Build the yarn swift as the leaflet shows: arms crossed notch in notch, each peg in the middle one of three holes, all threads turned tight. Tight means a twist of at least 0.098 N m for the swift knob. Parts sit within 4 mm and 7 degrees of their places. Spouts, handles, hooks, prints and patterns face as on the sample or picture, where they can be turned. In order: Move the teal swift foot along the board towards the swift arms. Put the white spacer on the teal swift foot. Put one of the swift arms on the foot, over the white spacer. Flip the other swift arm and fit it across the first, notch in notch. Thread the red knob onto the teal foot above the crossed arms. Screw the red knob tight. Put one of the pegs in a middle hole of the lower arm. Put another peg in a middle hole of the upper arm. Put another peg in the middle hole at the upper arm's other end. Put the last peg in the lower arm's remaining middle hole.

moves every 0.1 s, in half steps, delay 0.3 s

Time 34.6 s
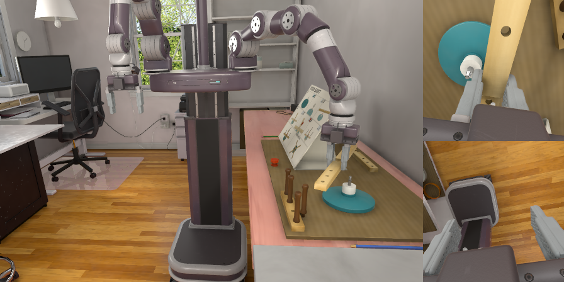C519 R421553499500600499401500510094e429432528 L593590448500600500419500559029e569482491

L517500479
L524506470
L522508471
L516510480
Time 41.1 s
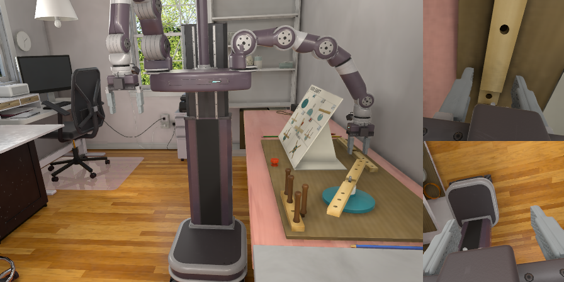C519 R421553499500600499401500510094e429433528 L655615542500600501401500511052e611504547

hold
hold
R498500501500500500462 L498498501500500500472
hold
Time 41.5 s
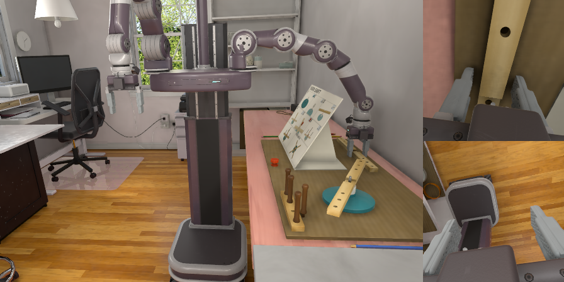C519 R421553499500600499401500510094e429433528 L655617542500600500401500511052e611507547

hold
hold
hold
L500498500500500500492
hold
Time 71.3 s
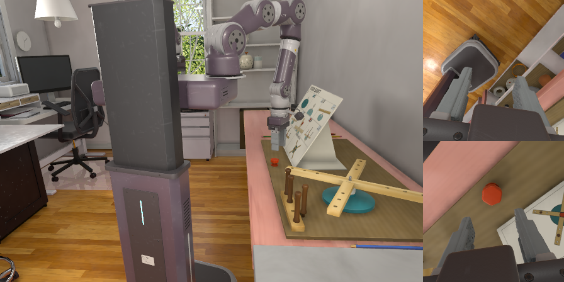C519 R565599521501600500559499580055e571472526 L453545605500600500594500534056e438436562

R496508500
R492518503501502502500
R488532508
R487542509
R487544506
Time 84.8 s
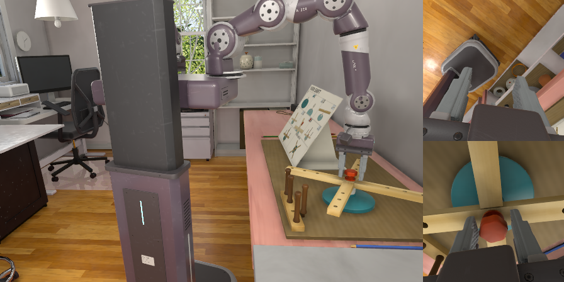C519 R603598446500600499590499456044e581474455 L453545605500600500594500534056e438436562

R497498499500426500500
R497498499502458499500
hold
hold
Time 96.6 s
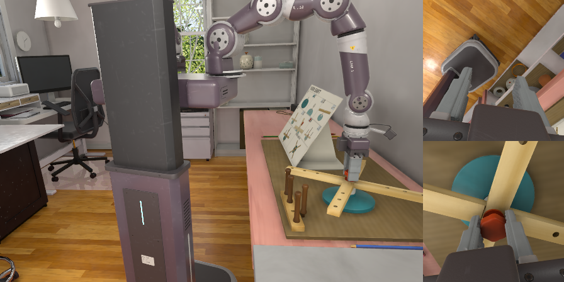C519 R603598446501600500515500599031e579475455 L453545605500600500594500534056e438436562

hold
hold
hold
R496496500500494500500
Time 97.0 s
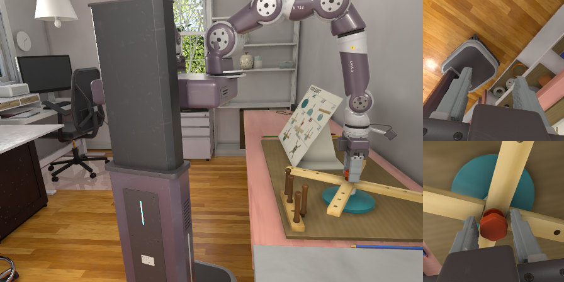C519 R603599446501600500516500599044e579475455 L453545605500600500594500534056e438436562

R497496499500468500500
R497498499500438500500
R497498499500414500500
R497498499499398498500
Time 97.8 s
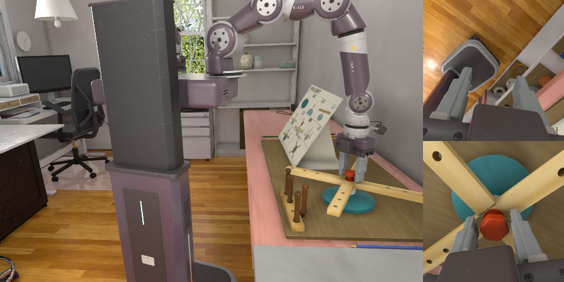C519 R603598446501600500455501589044e579475455 L453545605500600500594500534056e438436562

R497498499500392500500
R497496499500394500500
R497496499500392500500
R497498499500392500500
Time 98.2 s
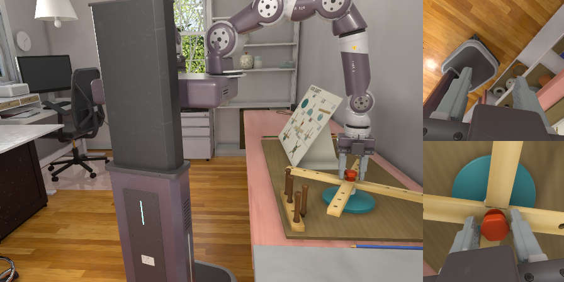C519 R603598446501600500402501519044e580475455 L453545605500600500594500534056e438436562

R497498499500392500500
R497498499500394500500
R499498498500392500500
R499498498500392500500
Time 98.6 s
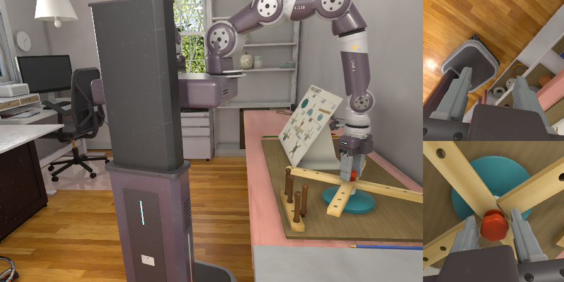C519 R603598446500600500419500441044e580475455 L453545605500600500594500534056e438436562

R497498499500392500500
R498496501500394500500
R498496501500392500500
R497498499500392500500
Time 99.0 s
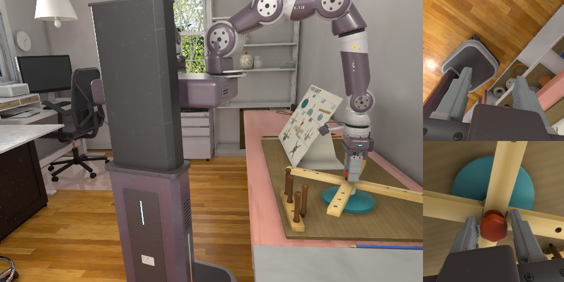C519 R603598446500600499488499401044e580475455 L453545605500600500594500534056e438436562

R499498498500392500500
R499498498500394500500
R497498499500394500500
R497498499500396500500
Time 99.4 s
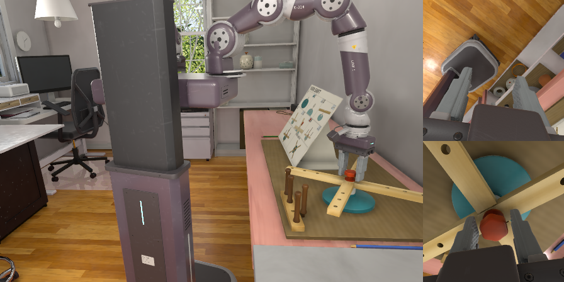C519 R603598446500600499564499423044e580475455 L453545605500600500594500534056e438436562

R498498501499406498500
R498498501499424498500
R497496499500456500500
hold
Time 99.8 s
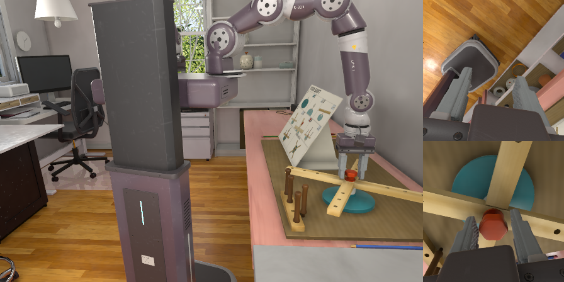C519 R603598446501600499600499492044e580475455 L453545605500600500594500534056e438436562

R499498498500498500500
hold
R498498501500500500483
hold
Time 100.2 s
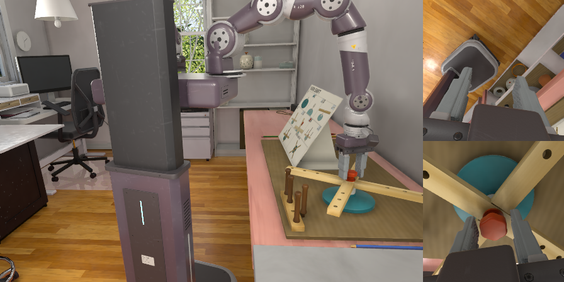C519 R603598446501600499598499520044e580474455 L453545605500600500594500534056e438436562

hold
hold
R499498498500506500493
R499498498500528500504
R500498500500552500500
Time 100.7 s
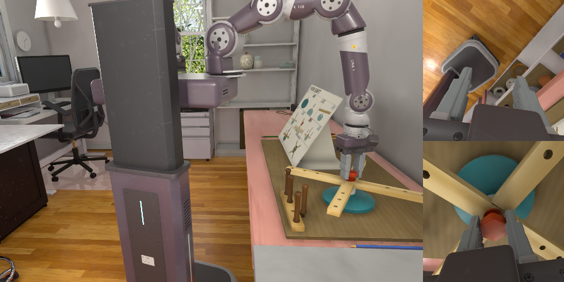C519 R603598446501600499598499520032e580474455 L453545605500600500594500534056e438436562

R500498500500572500500
R500500500499586498500
R500500500499592498500
R500500500500592500500
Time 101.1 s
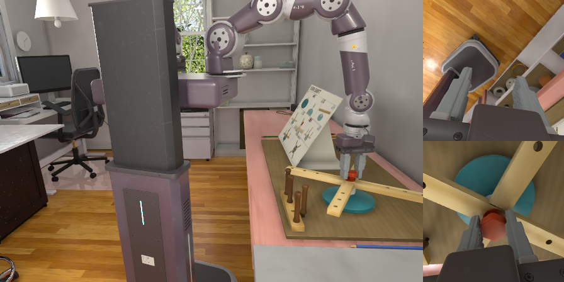C519 R603598446501600499600499499032e580475455 L453545605500600500594500534056e438436562

R500500500500590500500
R499500498499592498500
R499500498499592498500e507500496 Le499500498
R500502500500590500500
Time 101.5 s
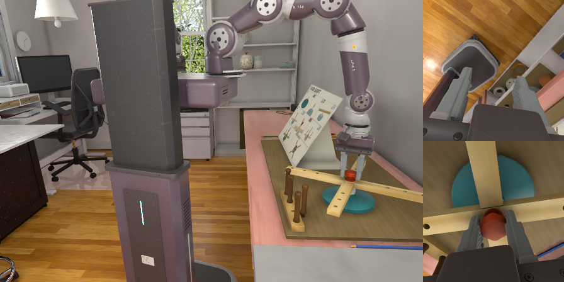C519 R603598446500600499578499438032e580475455 L453545605500600500594500534056e438436562

R500502500500580500500
R500502500499564498500
R499502498500536500500
R499502498500514500500
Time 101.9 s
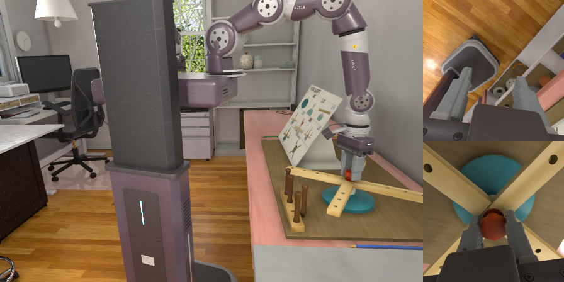C519 R602598446500600500520500402032e580475455 L453545605500600500594500534056e438436562

hold
hold
R500502500500530500500
R500500500500560500500
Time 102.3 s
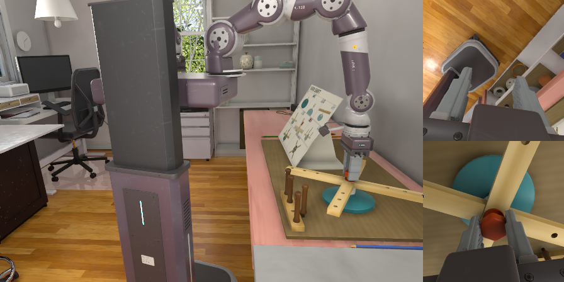C519 R602598446500600500490500401032e580475455 L453545605500600500594500534056e438436562

R499500498500574500500
R497500499500574500500
R496500500499546498500
R496500500499518498500
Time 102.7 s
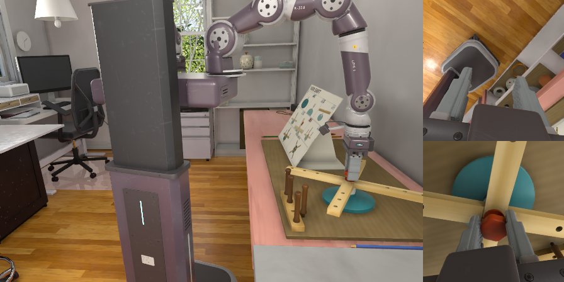C519 R603598446500600500470500405033e580475455 L453545605500600500594500534056e438436562

hold
hold
R497500499500502500519
hold
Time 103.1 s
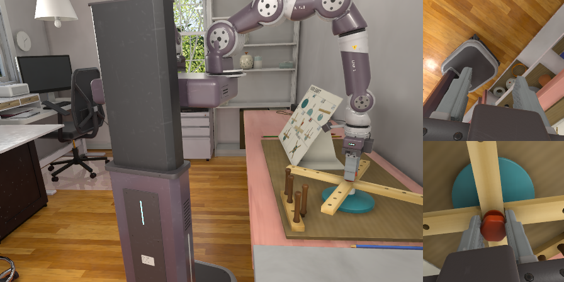C519 R603598446500600500440500420031e580475455 L453545605500600500594500534056e438436562

hold
R500498500
R500496500
R497488499
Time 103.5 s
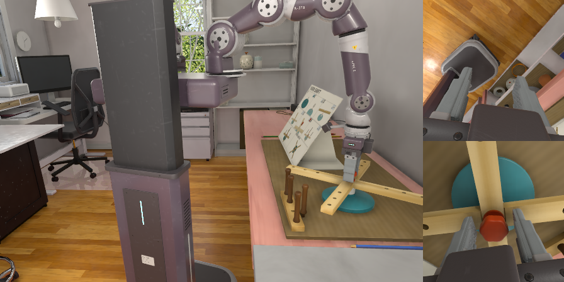C519 R603598446500600500440500420050e580475455 L453545605500600500594500534056e438436562

R497478499
R494464499500502500500
R492452498500504500500
R477456491500508500500
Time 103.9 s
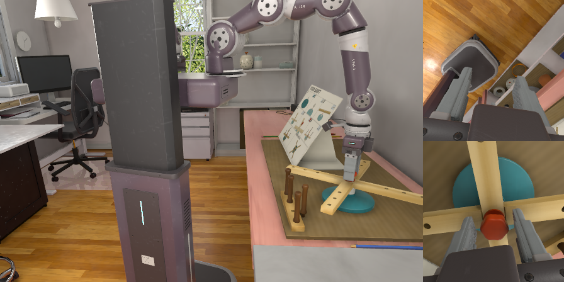C519 R603597446500600500440500420050e580474455 L453545605500600500594500534056e438436562

R459468484500516500500
R442480476500526500500
R427488468500532500500
R422494467500534500500
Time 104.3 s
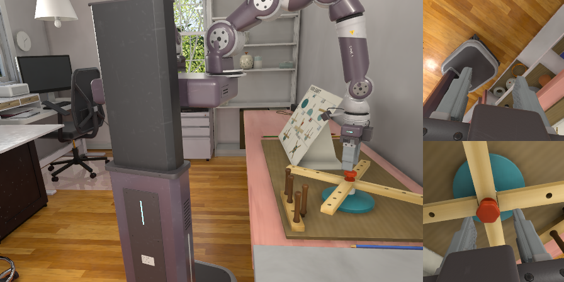C519 R599588444500600500436500423050e577466455 L453545605500600500594500534056e438436562

R422494467500534500500
R422494467501534502500
R422496467501534502500
R423496466498532501500
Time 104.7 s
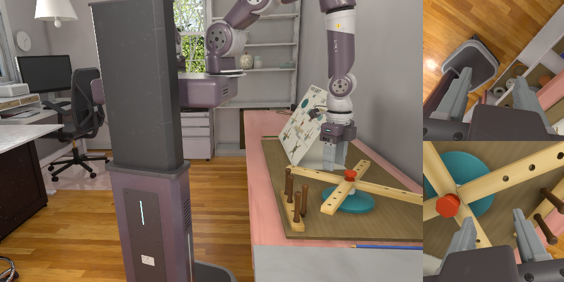C519 R584586438501600500419500441050e570461448 L453545605500600500594500534056e438436562

R427496471500530500500
R446496480500524500500e461496477 Le502500499
R465498487500514500500e470500486
R482498495500506500500e486500493
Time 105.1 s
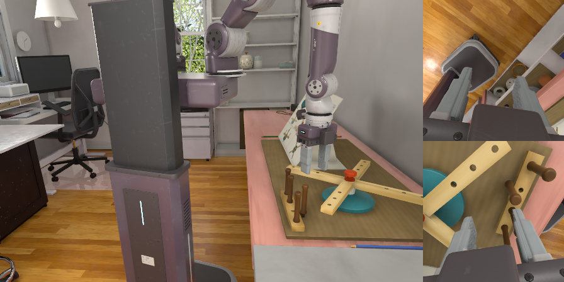C519 R567585431500600500407500463050e561458439 L453545605500600500594500534056e438436562

Re496500498
hold
hold
R500508496500500500490
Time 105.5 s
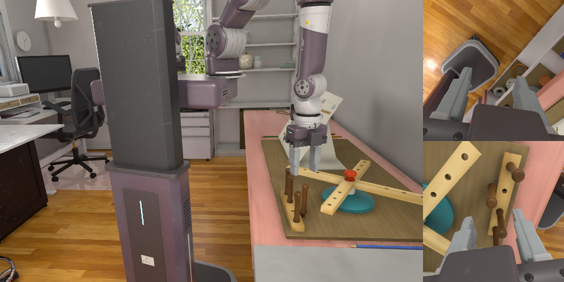C519 R561585428500600500404500472050e555458435 L453545605500600500594500534056e438436561

R500522493
R503536491e515536479 Le500502500
R503546491e518544476
R502548492
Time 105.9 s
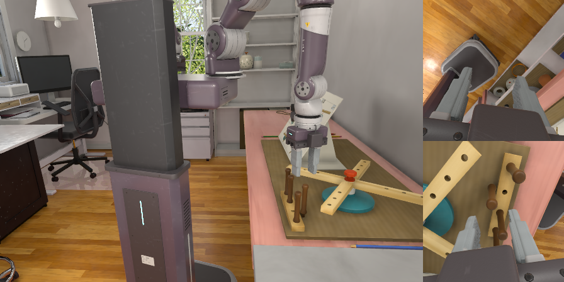C519 R561586427500600500404500472040e555459434 L453545605500600500594500534056e438436561

R500542496
R498528501
R498516501
R498508501
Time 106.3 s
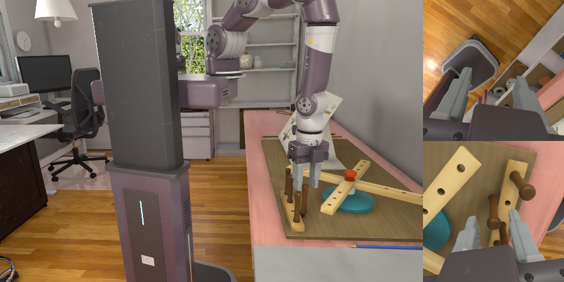C519 R562595426500600500404500472040e558468430 L453545605500600500594500534056e438437561

hold
hold
hold
R500498500500502500472
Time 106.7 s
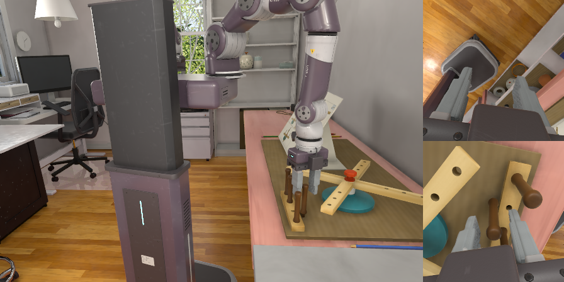C519 R562600426500600500404500472040e559473429 L453545605500600500594500534056e438437561

hold
R497498499
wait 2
R498498501
hold
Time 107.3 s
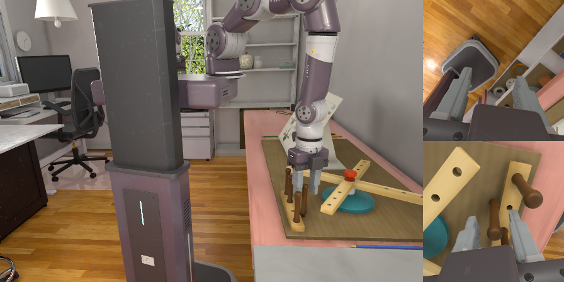C519 R562600426500600500404500473040e559473429 L453545605500600500594500534056e438437561

hold
R498494501500500500494
R498486501
R498474501
R501460502
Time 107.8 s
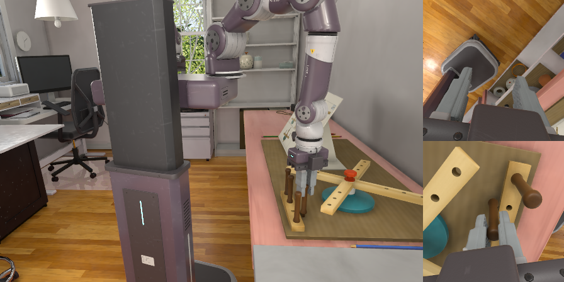C519 R562600426500600500404500473017e559473429 L453545605500600500594500534056e438437561

R509452511
R525450524500504500500
R540452541500506500500
R558454553500508500500
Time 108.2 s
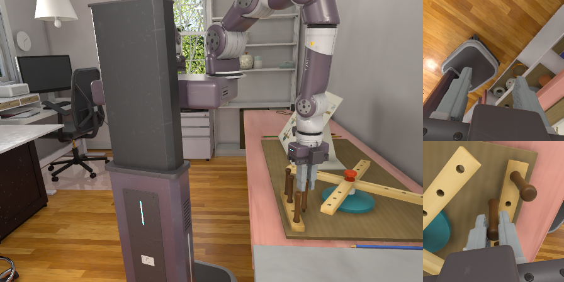C519 R562595426500600500404500473017e558467430 L453545605500600500594500534056e438437561

R571454561500510500500e529464574
R575454564500510500500
R575462564500510500500
R578472566502510499500
